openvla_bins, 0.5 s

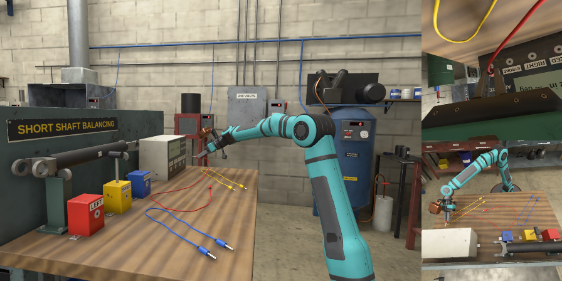R -61 90 1452, -77 53 35, -36 10 -93, 12. Base. Camera 351, 2 -99 -11

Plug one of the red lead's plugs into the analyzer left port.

111 128 147 129 106 125 0 128 128 128
